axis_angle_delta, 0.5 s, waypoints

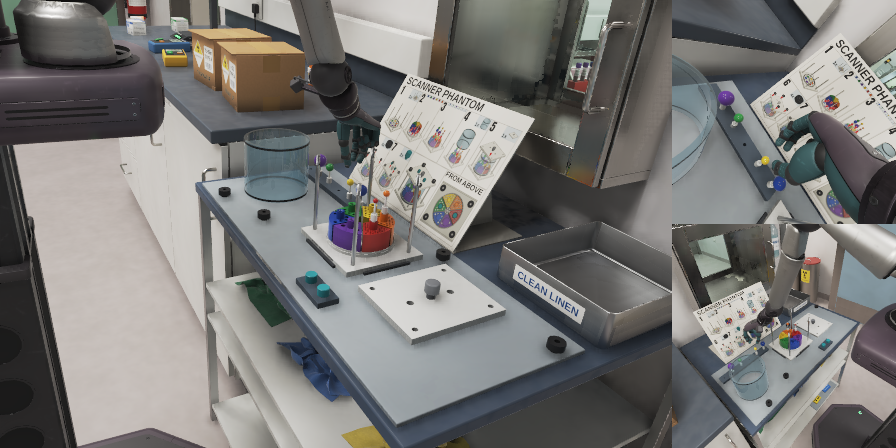R 587 233 898, 5 2 -100, 85 52 5, 21, tips 15 29 125, 24 65 126, 6 65 126, -10 40 66, -21 39 60. Base. Camera 48 -814 1317, 39 81 -44, 91 -41 6

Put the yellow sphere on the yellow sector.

position: -0.1 0.0 -8.3; rotation: 0.19 0.02 0.98 4.9; thumb: 0.0 0.0 0.0; index: 0.0 -0.1 -0.1; middle: 0.0 0.0 0.0; ring: 0.0 0.0 0.0; little: 0.1 0.0 -0.1
